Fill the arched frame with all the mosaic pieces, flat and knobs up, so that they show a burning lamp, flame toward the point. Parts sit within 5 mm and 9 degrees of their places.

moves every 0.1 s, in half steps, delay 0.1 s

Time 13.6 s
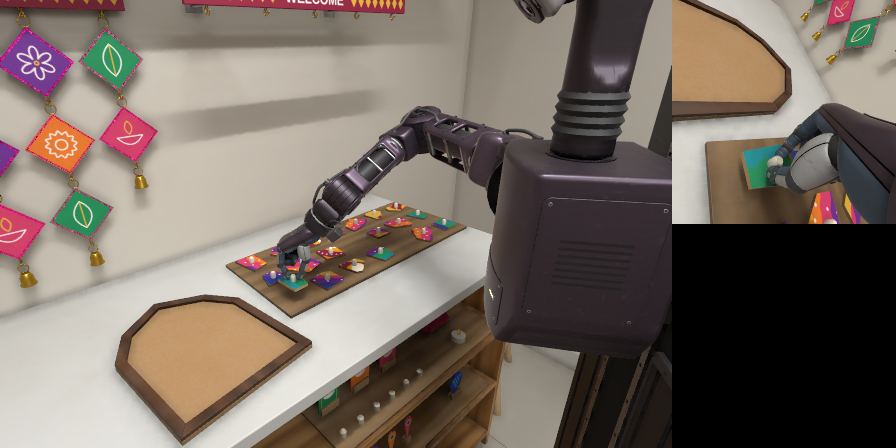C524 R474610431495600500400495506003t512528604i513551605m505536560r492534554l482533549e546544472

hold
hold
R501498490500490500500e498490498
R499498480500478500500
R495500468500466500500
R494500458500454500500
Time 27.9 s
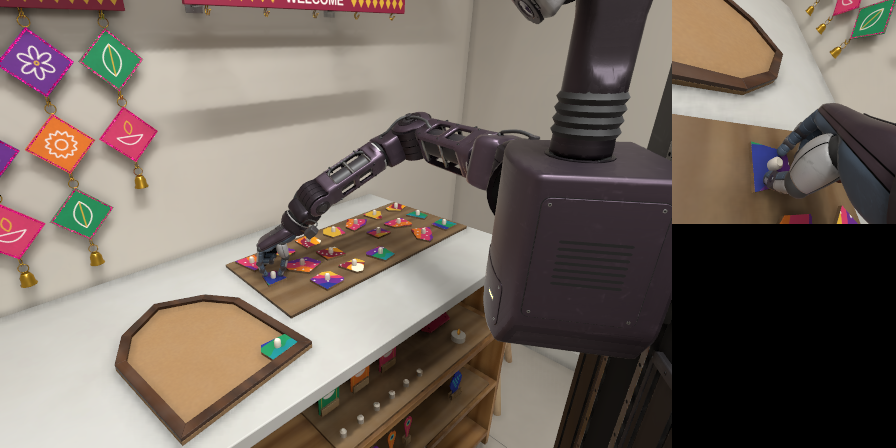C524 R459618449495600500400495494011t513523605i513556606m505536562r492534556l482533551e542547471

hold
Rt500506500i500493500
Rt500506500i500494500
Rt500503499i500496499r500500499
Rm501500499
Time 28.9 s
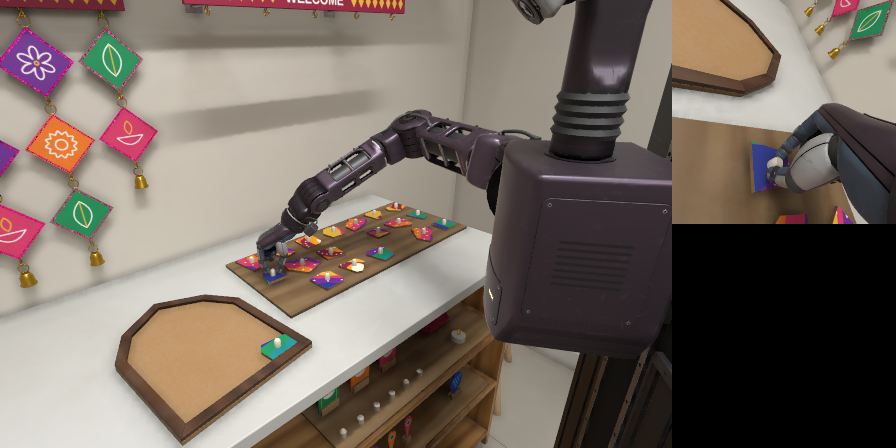C524 R459616449495600500400495494003t513527605i513549606m506537561r492534554l482533549e542546471

R502464498
R502468498
R500482498
R500494498
hold
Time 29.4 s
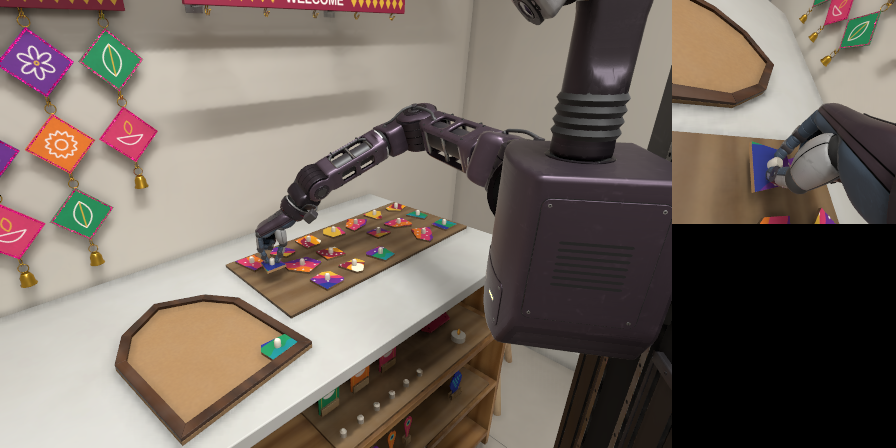C524 R459609449495600500400495494003t513527605i513549606m506536560r492534554l482533549e544542471

hold
R502498488500492500500
R503498477500480500500
R501498465502466500500
R502500455502456500500e492508497
R502500447500450500500e487514496
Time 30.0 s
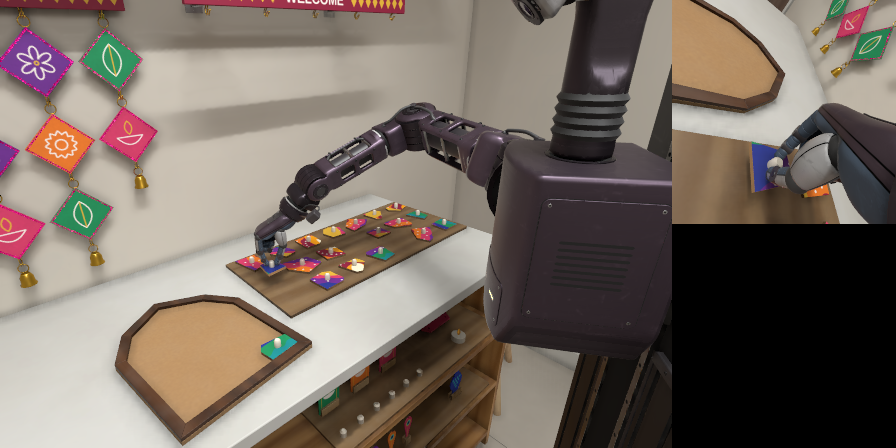C524 R460609445496600499402496481003t513527605i513549606m506536560r492534554l482533549e543542471

R503500441500444500500
R503498439500440500500
R503498439500440500500
R503500439500440500500
R503500439500440502500
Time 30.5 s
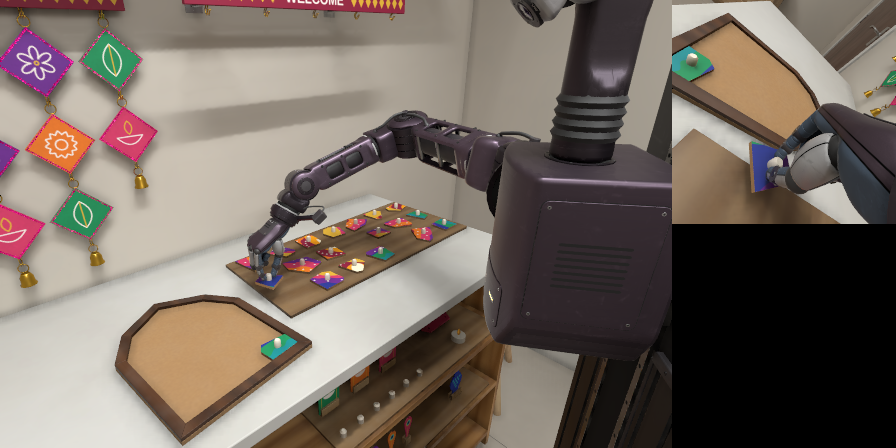C524 R460609430497600498423496436003t513527605i513549606m506536560r492534554l482533549e537546469

R503500439500442502500
R503498439500442500500
R503498439502440500500e449512467
R503500441502440502500e450508465
R503500439500442502500e450510461
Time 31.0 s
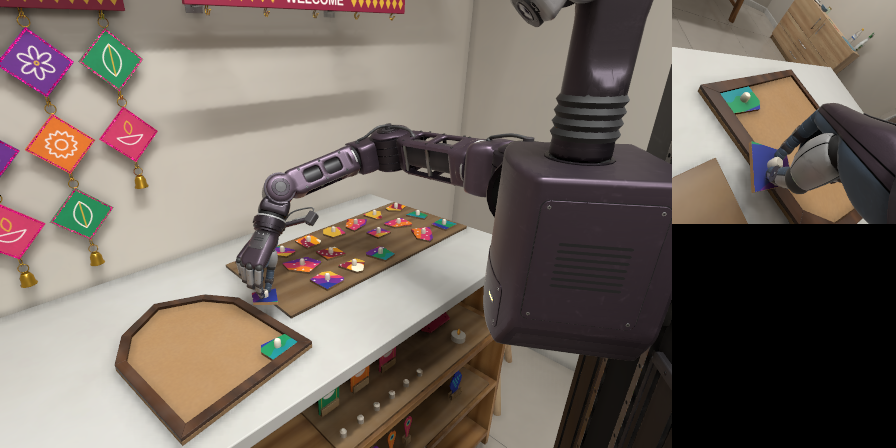C524 R461609415498600497467496406003t513527605i513549606m506536560r492534554l482533549e526552463

R503500441500444500500e449512457
R503506449500450500500e455510458
R502512457500458500500e460510459
R502514469500470500500e473506470
R501510480500482500500e481504479
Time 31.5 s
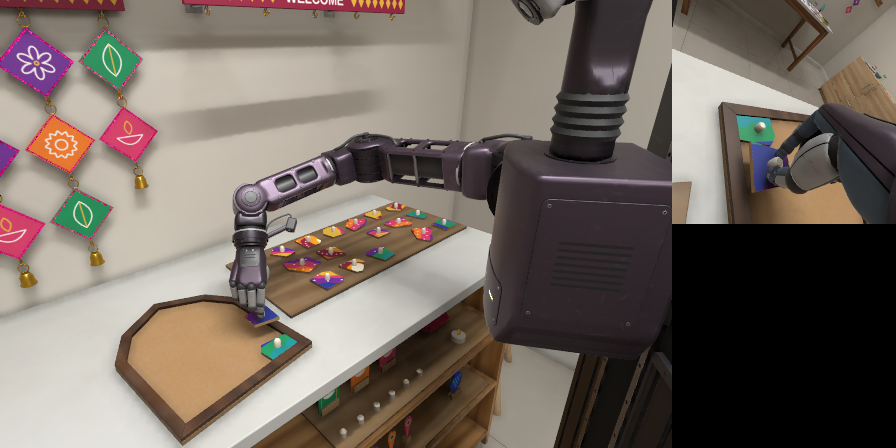C524 R461611401499600495514496401003t513527605i513549606m506536560r492534554l482533549e514554452

R503506490500492500500
hold
hold
hold
R500504498502500502500
R499510496
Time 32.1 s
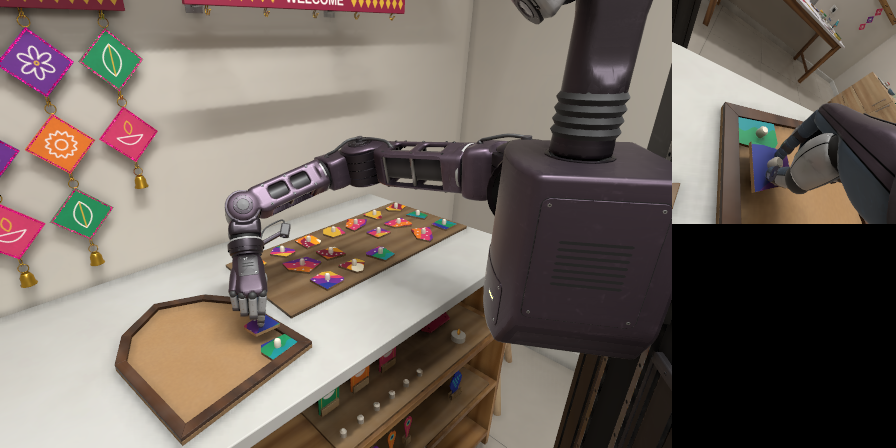C524 R462613399500600495522495403003t513527605i513549606m506536560r492534554l482533549e512555449

R501514496502500500500
R502516498
R502516500
R502514498
R504508497
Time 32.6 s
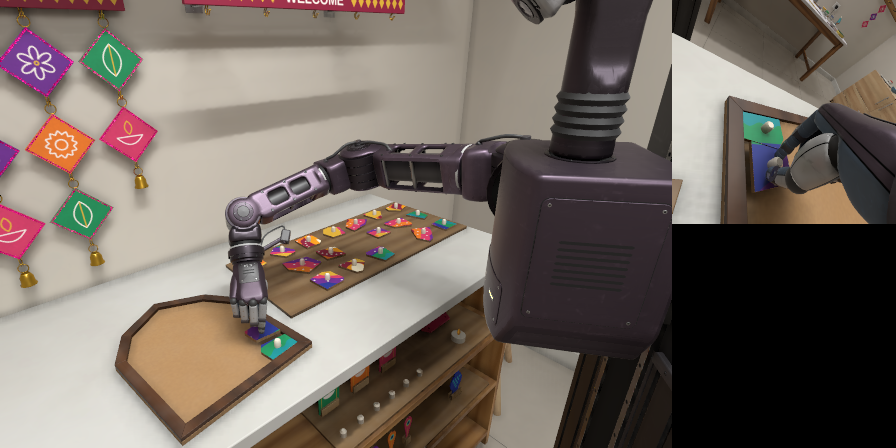C524 R461616399500600496522497403003t513527605i513549606m506536560r492534554l482533549e512557448

R506504497
R510502497
R510500497
R508500497
Rt499502499i500498499
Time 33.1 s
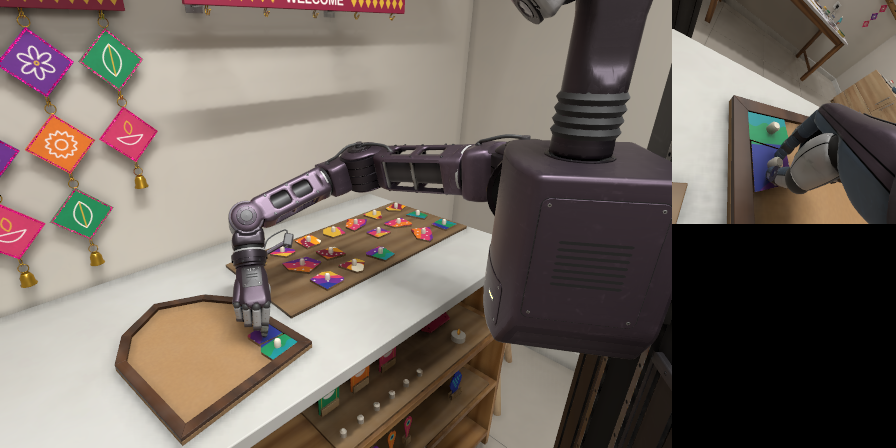C524 R463618398499600497522497403003t513527605i513549606m506536560r492534554l482533549e512557449

R502500498t500501500i500499500
Rt500499500i500501500
Rt501497500i500503500
Rt500495500i499505500
Rt500494500i499507500m500500501r500500501l500500501
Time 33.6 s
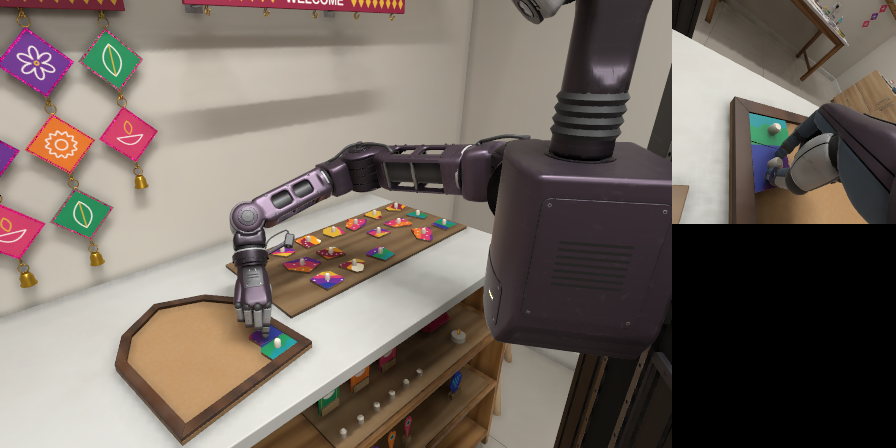C524 R463618398499600497522497403005t512526605i513551606m506536560r492534554l482533549e512558449

Rt500497500i500505500
Rm500500501r500500501
hold
Rm500500501
Rt500499500i499502500
R502490498
R500478498i500501500
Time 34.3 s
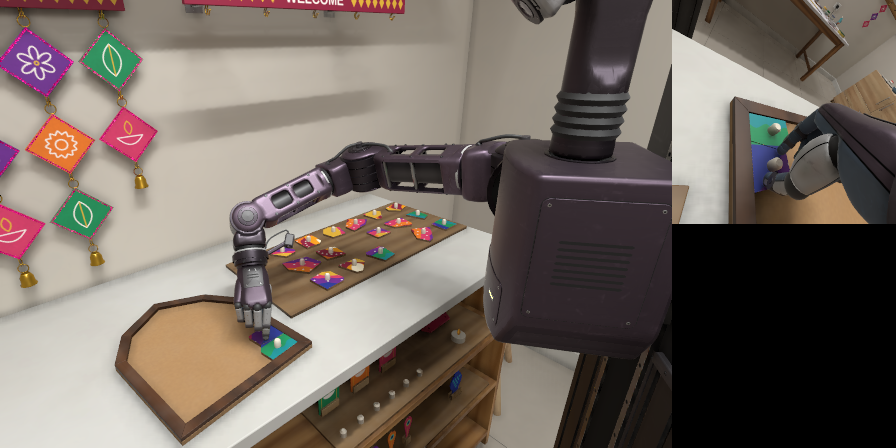C524 R463618398499600496522497403013t512521605i513558606m506536562r492534555l482533550e512558449

R498464500
R494456503500500498500
R482460515
R469470523500500498500e488486486
R476482518e488488488
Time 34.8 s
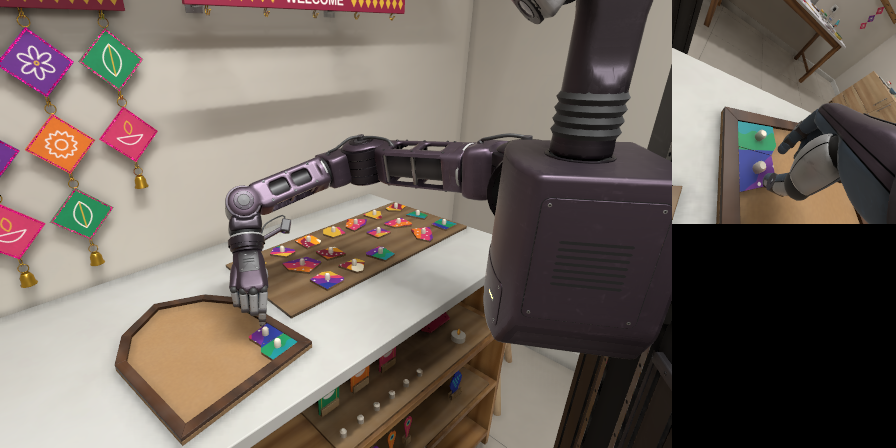C524 R461610400500600496522496403014t512521605i513559606m506537562r492534555l482533550e512554449

hold
hold
hold
R514500514500510500500
R529500532500520500500
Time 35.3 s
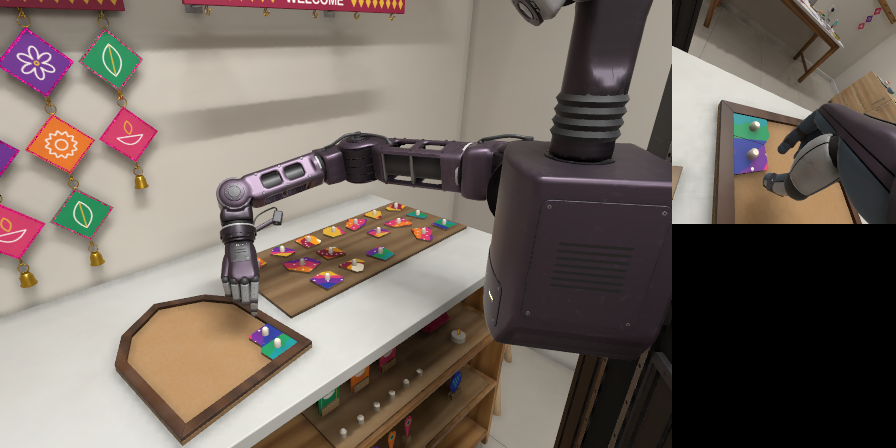C524 R458607402501600496522496403014t512521605i513559606m506537562r492534555l482533550e511552448

R546498554500530500500
R558498568500540500500
R569498583500548500500e611484581
R576498590500552500500e624484573
R580498593500556500500e635488563
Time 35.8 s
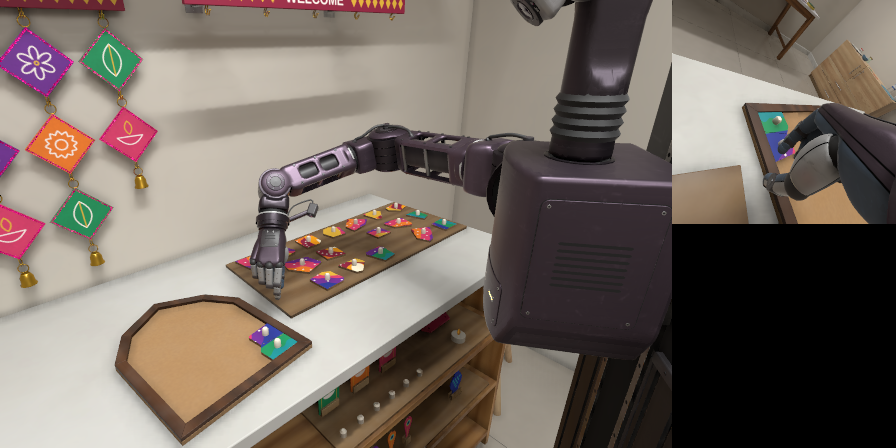C524 R470608417499600496492496400014t512521605i513559606m506537562r492534555l482533550e530550465

R581500595500556500500
R581500595500554500500
R579500596500554500500
R579498596500556500500
R578498594500554498500
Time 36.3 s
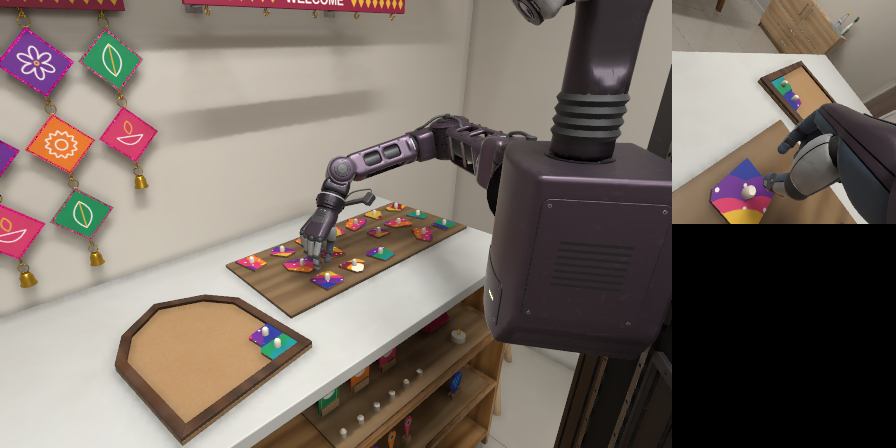C524 R491608443497600496445495417014t512521605i513559606m506537562r492534555l482533550e566549476

R578500594500554498500
R578500594500554500500
R578500594502556500500e603506469
R579500596502556498500e590508467
R579500596500556500500e582508464
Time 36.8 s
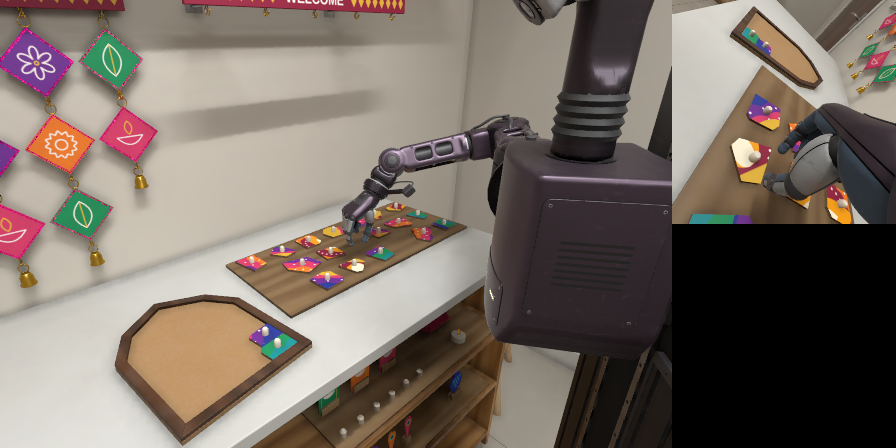C524 R511607468495600498412495454014t512521605i513559606m506537562r492534555l482533550e596550472

R576500594500554500500
R576498594502554500500
R576498594502554498500
R576500594500554498500
R577500596500556500500e527502480
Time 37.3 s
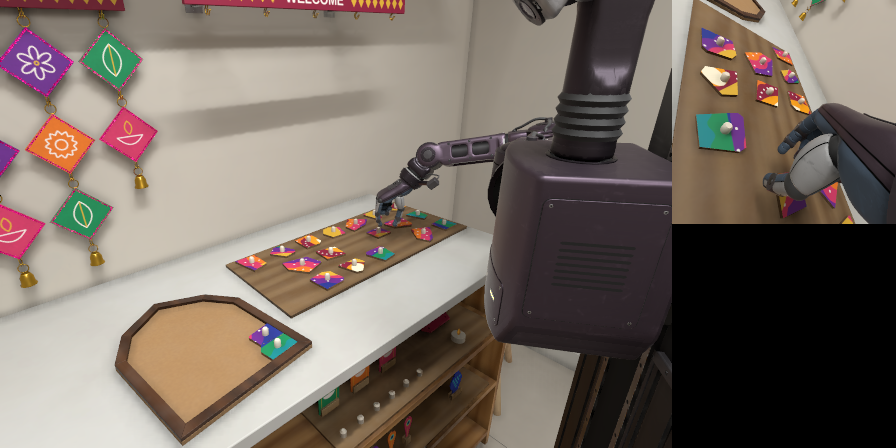C524 R532607494495600500400495502014t512521605i513559606m506537562r492534555l482533550e614551463

R577500596502556500500
R576500594502556500500
R576500594502554500500
R574498592502554500500
R564498582500548498500
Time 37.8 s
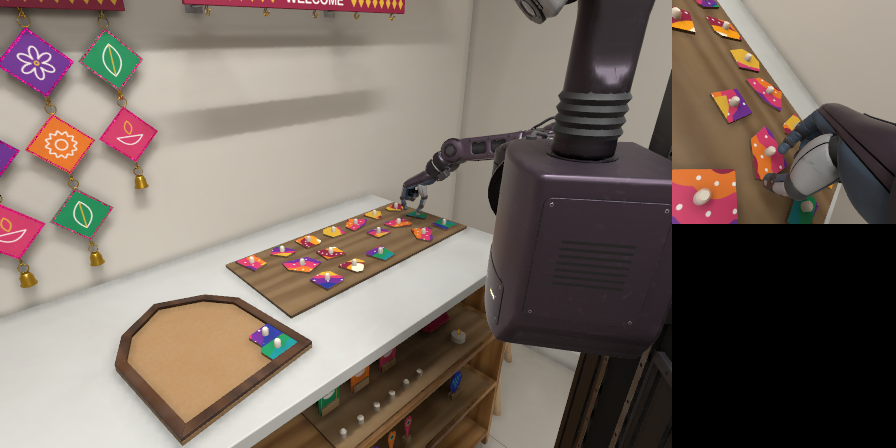C524 R553608519495600502414495550014t512521605i513559606m506537562r492534555l482533550e619550460

R550498565500538498500
R533500546502528500500
R520500529502518500500
R510500513
R500500502500502498500
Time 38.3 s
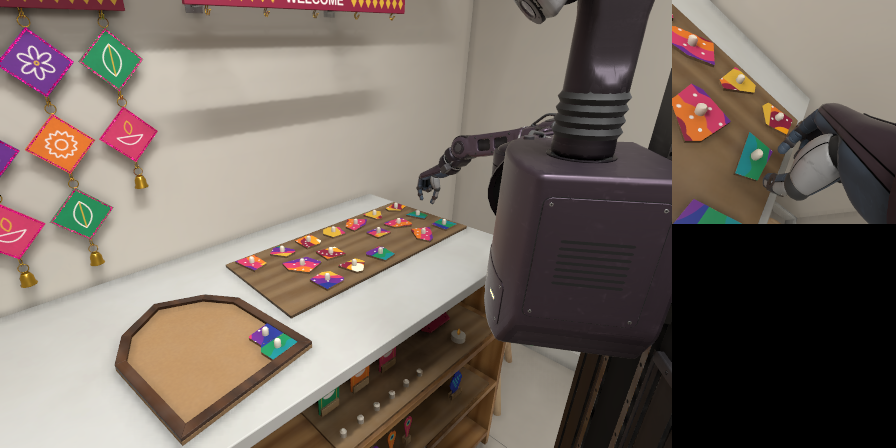C524 R566607535496600503434495575014t512521605i513559606m506537562r492534555l482533550e616548462

hold
hold
R498498498
hold
R492504499
R480514503
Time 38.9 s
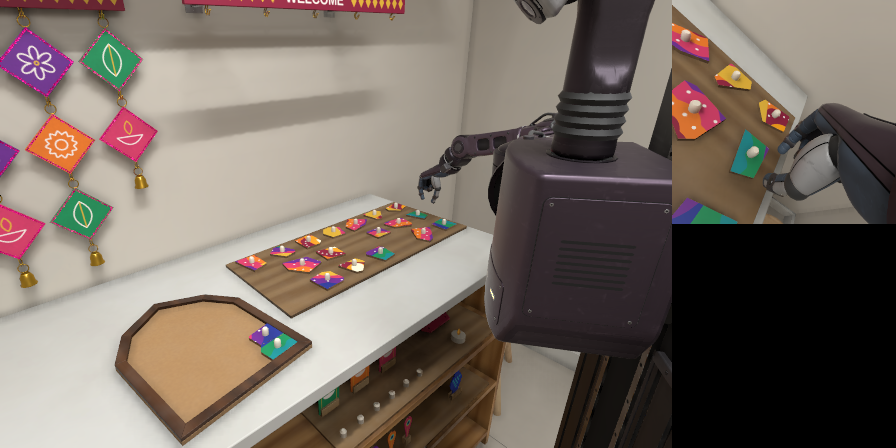C524 R566608536497600503434496575014t512521605i513559606m506537562r492534555l482533550e616548462

R470522504t500501500i500498500
R466528505
R474530504t500503499i500496499l501500500
R486530502t500502500i500498500
R494524499i500499500
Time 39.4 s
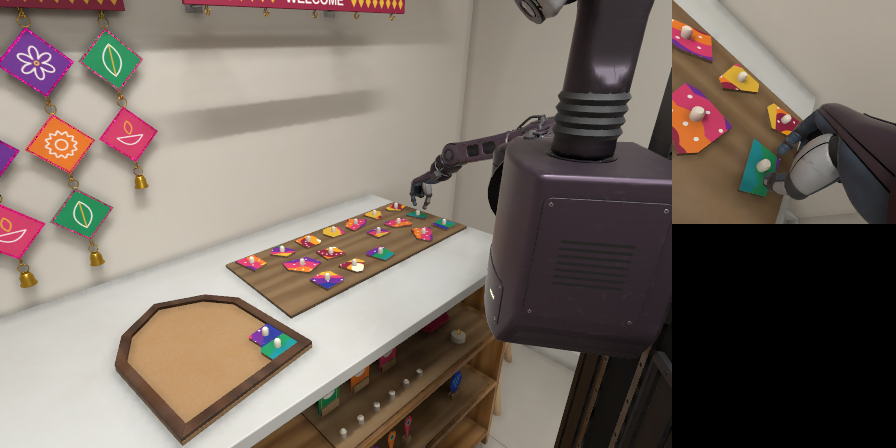C524 R560614537497600503434496575012t512522604i513556606m506537562r492534555l482533550e611550465

R497518496
R499510496
hold
hold
R498498498t500505500i500494500
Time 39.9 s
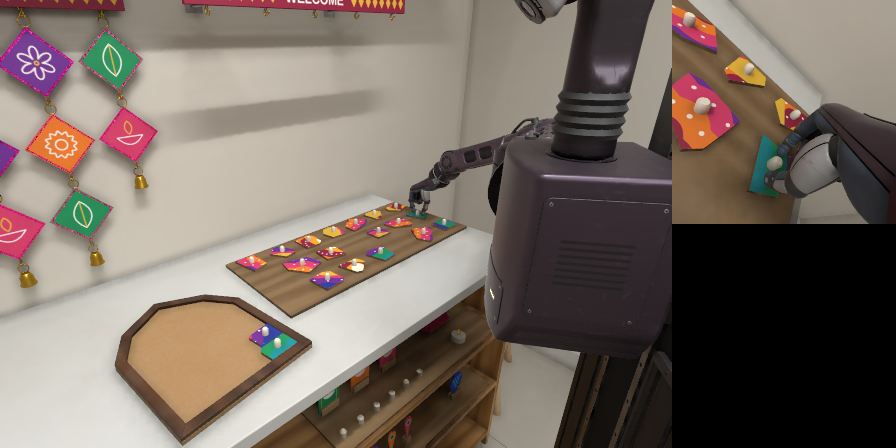C524 R559618537497600503434496575010t512523605i513555606m506537562r492534555l482533550e609551466

hold
Rt500505500i500493500
Rt500505500i501493500
Rt500502499i500497499
Rt501503499i501496498m500500499
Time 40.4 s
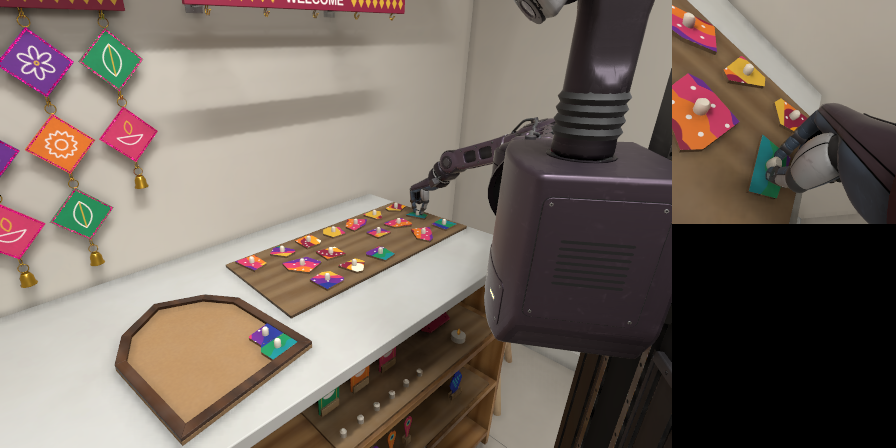C524 R559618538497600503434496575003t512528605i513549607m506537562r492534555l482533550e609551466

Rr500500499l500500499
R498492498i500497499m500500498
R498484498t500503499
R499474496
R499466496
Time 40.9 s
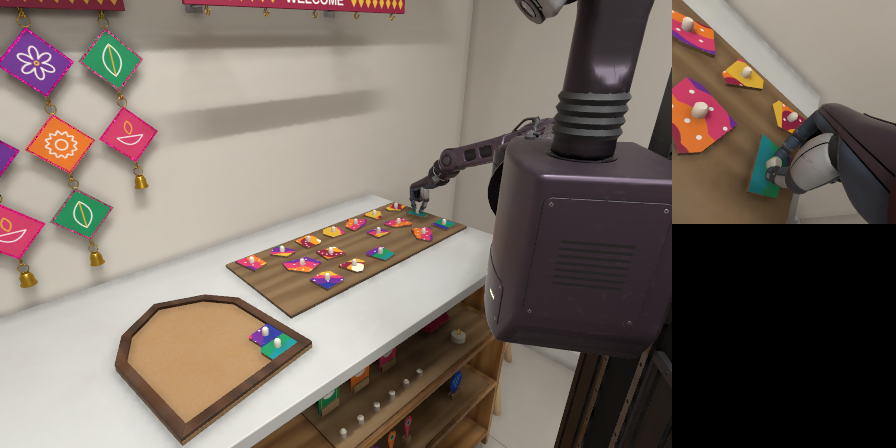C524 R559616538497600503434496575003t513527605i513549606m506537560r492534554l482533549e609550466

R500464498
R498470498
R498482498
hold
hold
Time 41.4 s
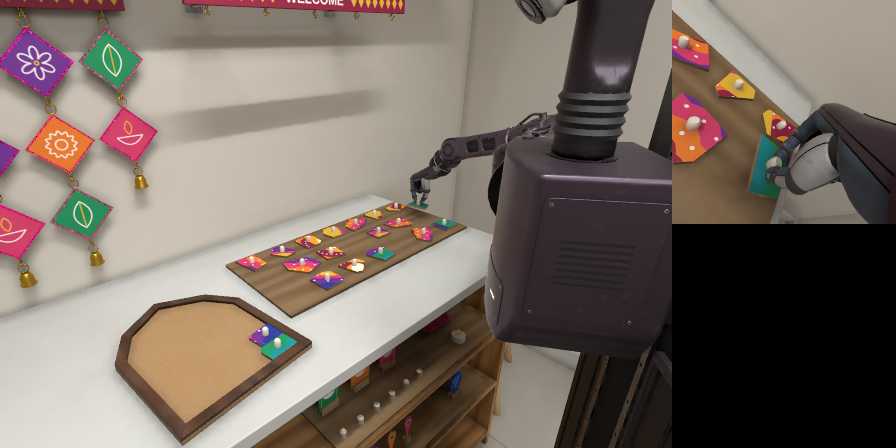C524 R559609537497600503434496575003t513527605i513549606m506537560r492534554l482533549e611548465

hold
hold
hold
R495498497
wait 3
R487500482500496500500
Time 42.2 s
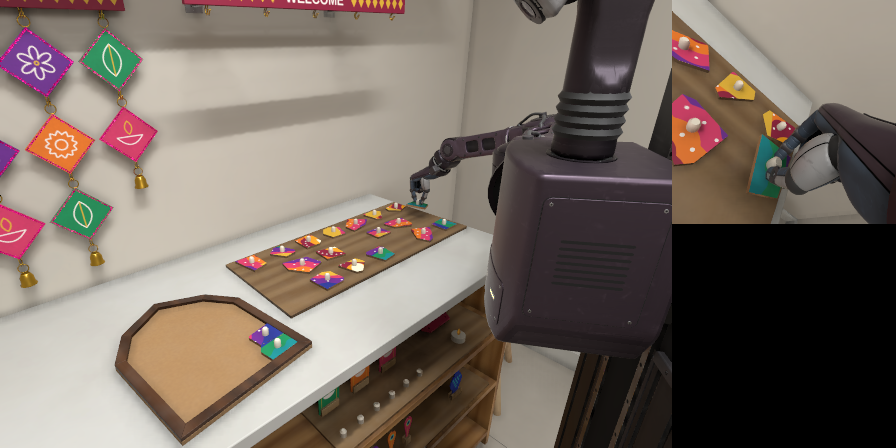C524 R559609537497600503434496575003t513527605i513549606m506537560r492534554l482533549e611548465

R474500461500490500500e513500492
R460498437502484500500e519500489
R450498420500480500500e520492485
R440500406500476500500e515488490
R432500395500474500500
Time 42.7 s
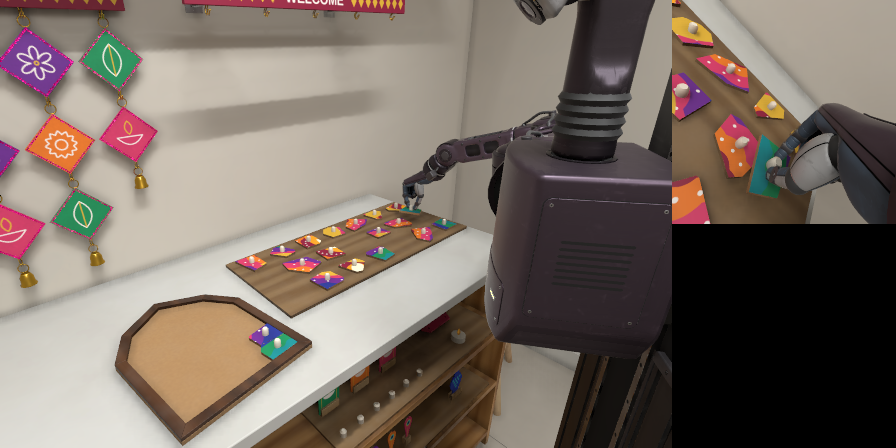C524 R550609524497600503426495567003t513527605i513549606m506537560r492534554l482533549e615547463

R429500391500472500500
R429500391498472500500
R429500389498472500500e489504508
R429500391498472500500e482510513
R429500391500472500500e474512518
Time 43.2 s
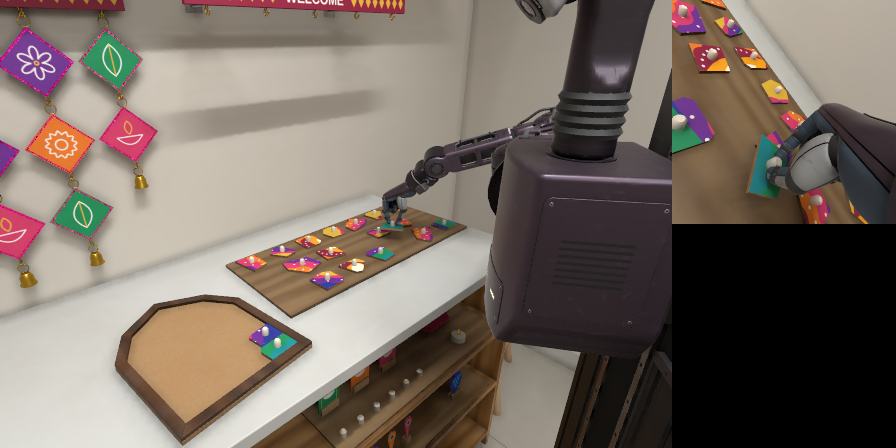C524 R533609496496600503412495546003t513527605i513549606m506537560r492534554l482533549e615545462

R432500393500472498500e469512521
R432500393500472498500
R429502391498472500500
R429500391498472500500
R432500393500472500500
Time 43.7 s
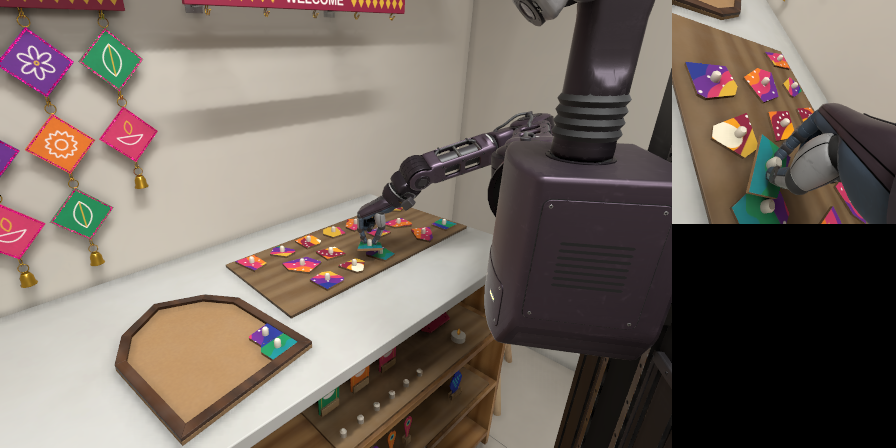C524 R515609467496600502403496523003t513527604i513549606m506537560r492534554l482533549e605548468

R432500393500472500500
R432500393500472500500
R432500393500472500500
R432500393500472500500
R431500391500472500500e371506503
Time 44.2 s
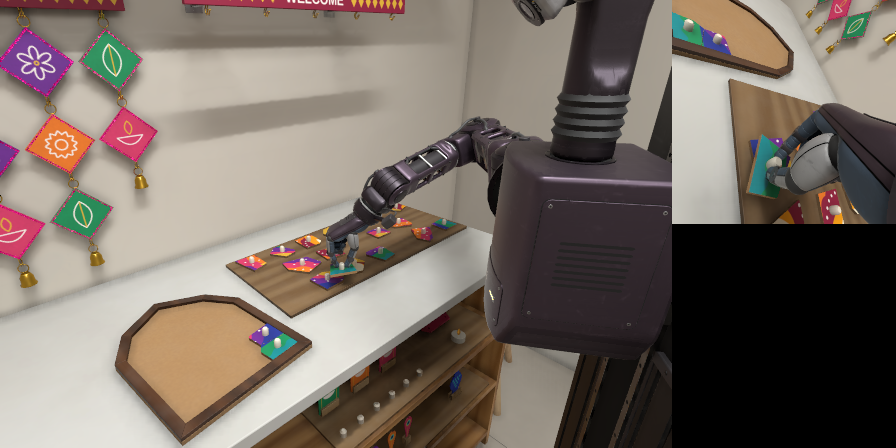C524 R497610440496600501400496497003t513527604i513549606m506537560r492534554l482533549e580551476

R431500391500472500500
R432498393500474500500
R434500392498474500500
R434500392500472500500
R431500391500472500500e383500448
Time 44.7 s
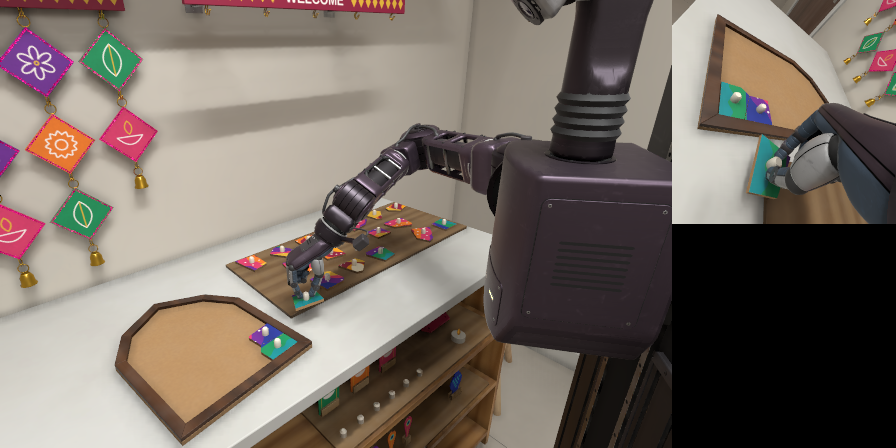C524 R479610411497600500404497473003t513527604i513549606m506537560r492534554l482533549e546553472

R434498392500472500500
R434500394500472500500
R444506405500476502500
R454512424498482502500
R468512446498486500500
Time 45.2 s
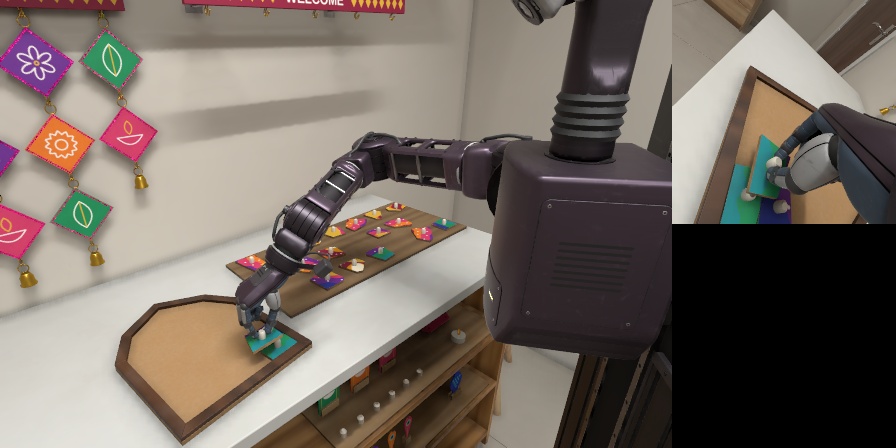C524 R463611385497600500413497451003t513527604i513549606m506537560r492534554l482533549e518554456

R479510465500490500500e474502472
R491506483e488498488
Re498498498
hold
hold
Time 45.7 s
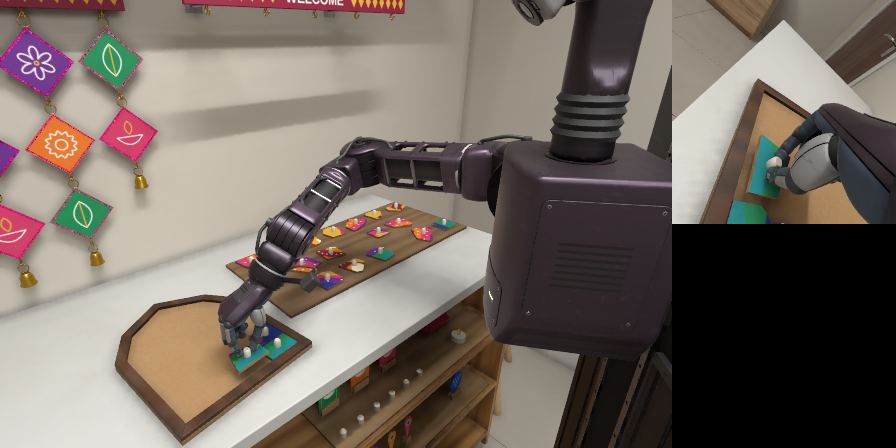C524 R459613379497600500416497446003t513527604i513549606m506537560r492534554l482533549e512555449

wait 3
R504500497
hold
hold
R502498498
hold
R500500498
R500506498
R501512496
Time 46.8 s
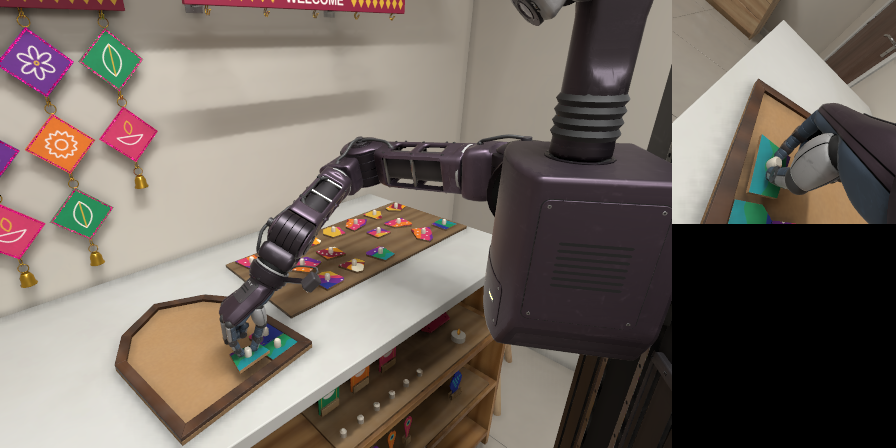C524 R459613379497600500416497446003t513527604i513549606m506537560r492534554l482533549e512555450

R502516498
R502516498
R502516498
R502512498498502502500
R504506499
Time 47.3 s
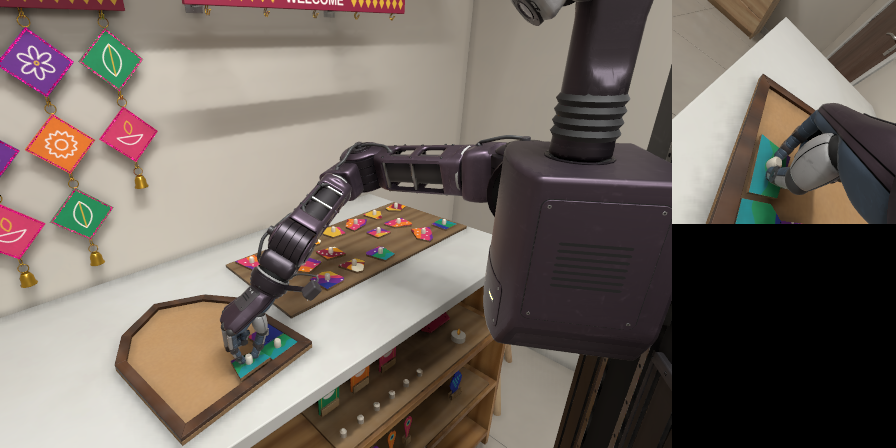C524 R459617379497600500416497446003t513527604i513549606m506537560r492534554l482533549e512558449

R506502499500500500500
R508500499
R506500499
R504502499
Rt500501500i500499500
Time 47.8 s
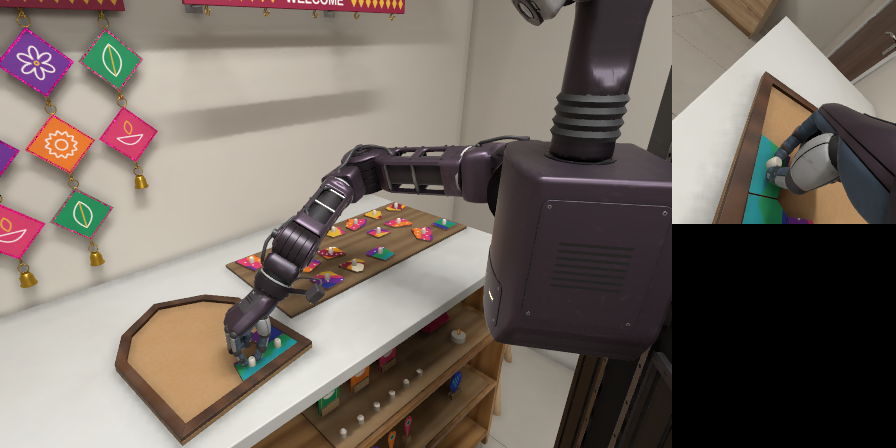C524 R460618379497600499415497447003t513527604i513549606m506537560r492534554l482533549e513559450

Rt500501500i500499500
Rt500498500i500502500
Rt500496500i499504500
Rt500493500i499509499m500500501
Rt500496500i499507500r500500501l500500501
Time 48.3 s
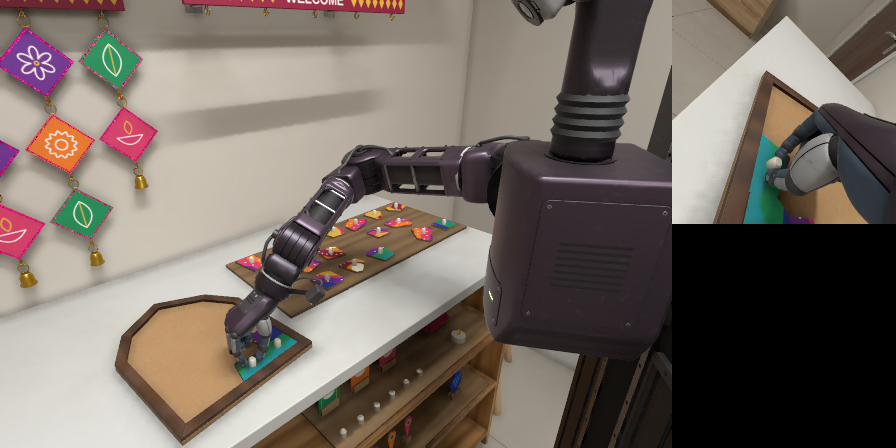C524 R461618379497600499415497447007t512524605i513552606m506537560r492534554l482533549e513559450

Rt500499500i500503500m500500501
Rm499500501
R502494498t500499500i500501500
R502484498t500498500
R502470500
R502460502498500502500
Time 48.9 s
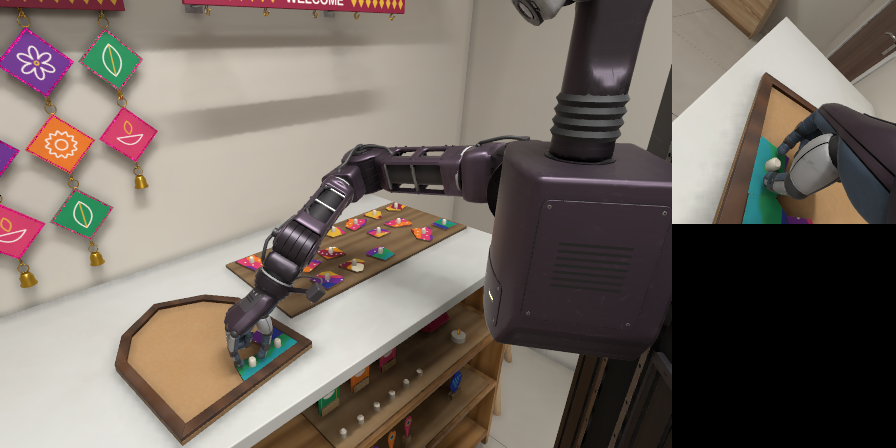C524 R461617379497600499415497447014t512521605i513558606m505537562r492534555l482533550e513558450

R506460515
R513466532
R513476532e526478528
R509486517e514486514
Re502494502
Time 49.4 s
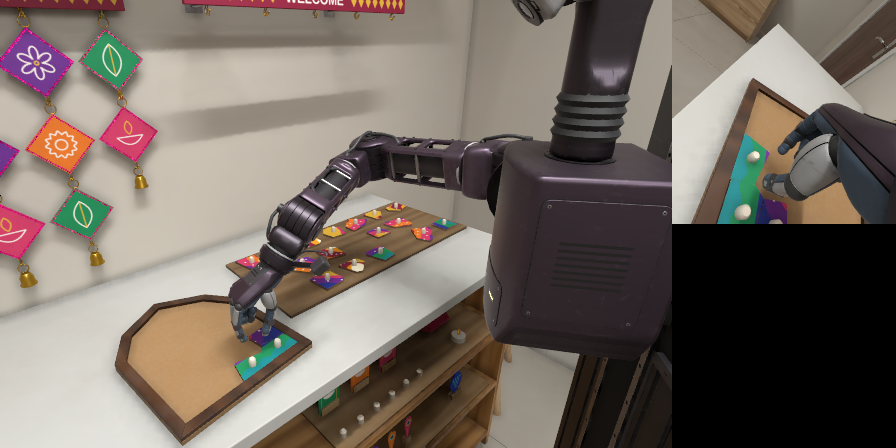C524 R462608385495600498416495447015t512520605i512558606m505537562r492534555l482533550e517553455

hold
hold
R501500518
R502500540
R502500568
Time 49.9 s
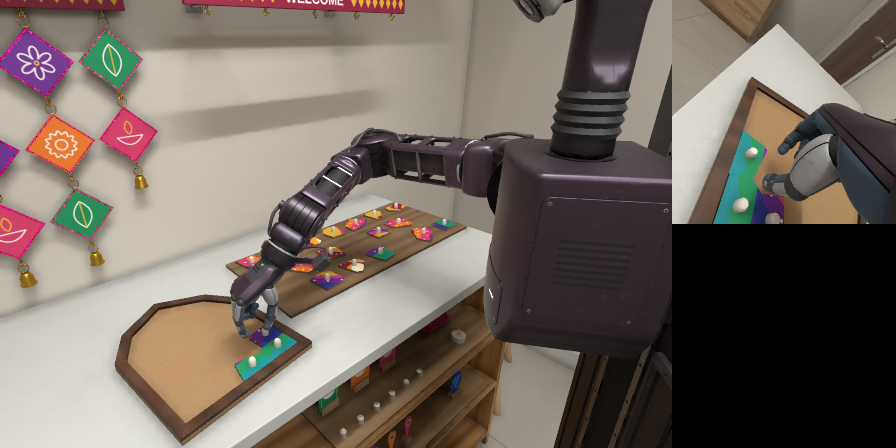C524 R463608386496600498416495447015t512520605i512558606m505537562r492534555l482533550e519552456

R501500587
R501498603
R502498611500498500500
R501500617e560484536
R499500617
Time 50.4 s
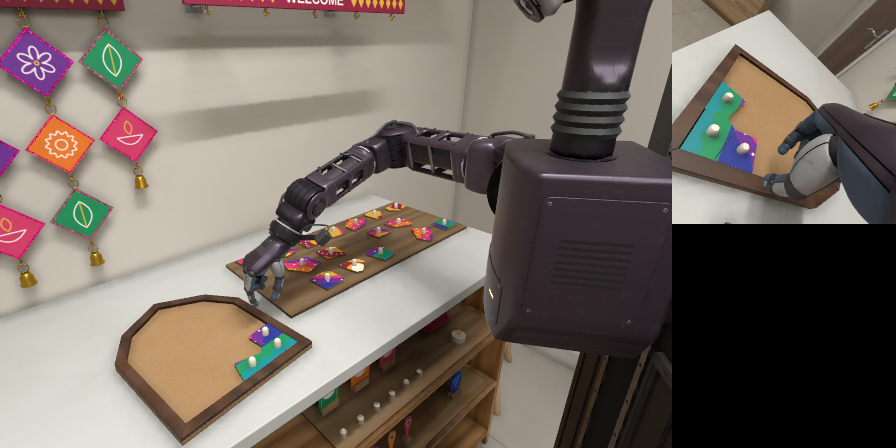C524 R463608410496600498416495446015t512520605i512558606m505537562r492534555l482533550e533550467

R499498617
R501498617
R503500617
R503500617
R501500617
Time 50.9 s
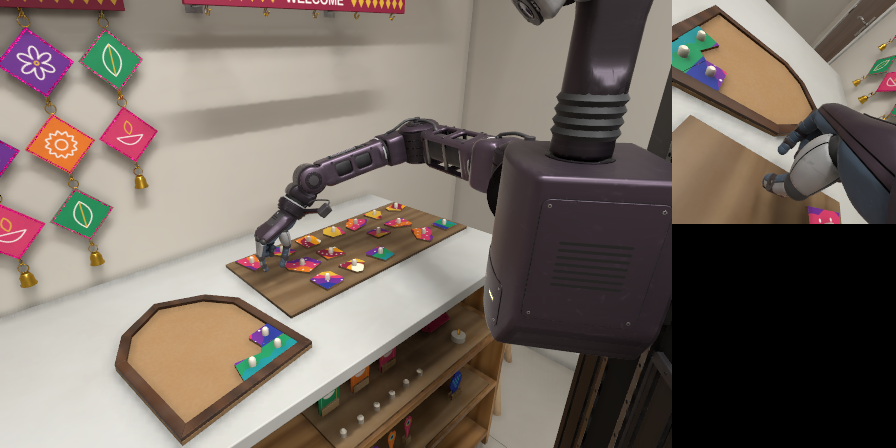C524 R462608441496600497416495446015t512520605i512558606m505537562r492534555l482533550e545550472

R501500617502498500500
R501500617
R501500615e476508491
R500498599e466506489
R500498581502500500500e458508486
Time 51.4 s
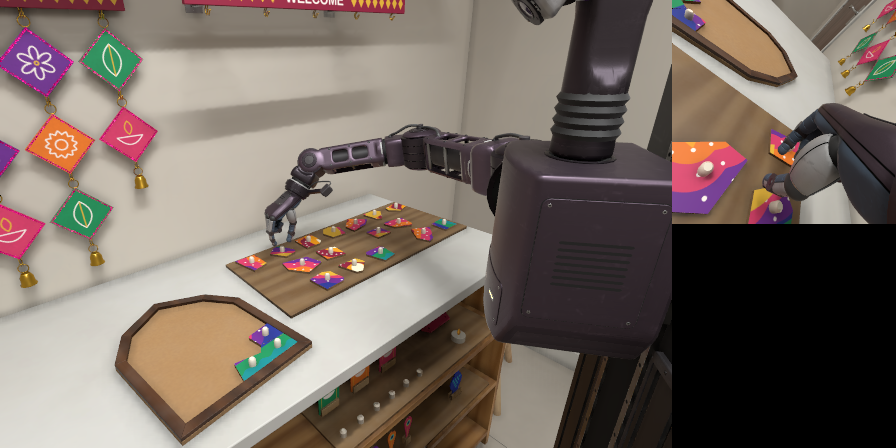C524 R463608473496600497416495445015t512520605i512558606m505537562r492534555l482533550e545554472

R500500557
R501498536
R503498518
hold
R502498498500500500500
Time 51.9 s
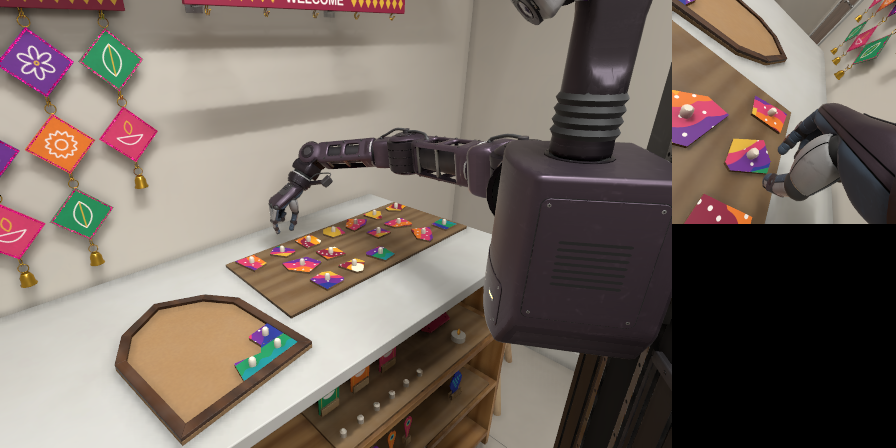C524 R462608487496600498416495445015t512520605i512558606m505537562r492534555l482533550e538556469

hold
hold
R496508484
R492518473t500502500i500499500
R492526471
R492528473i500497499
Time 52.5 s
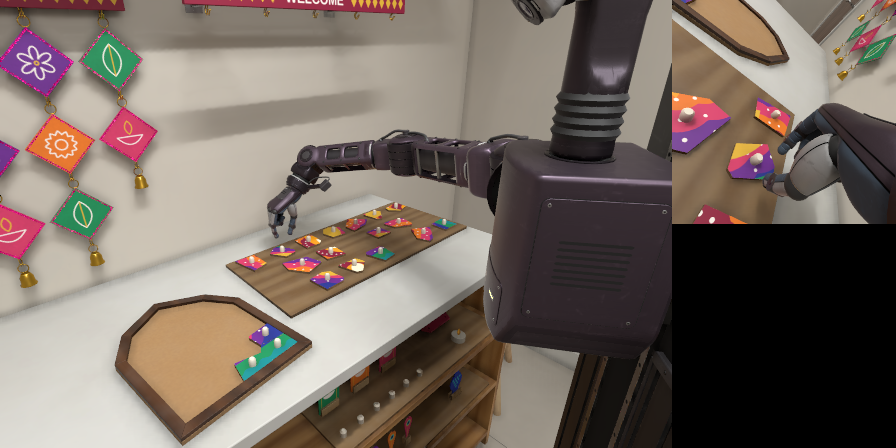C524 R461610484496600497417495445014t512521605i513558606m505537562r492534555l482533550e538556469

R495528480t500502500i500498500
R498528488i500499500
R499520496
R502514498
R502506498
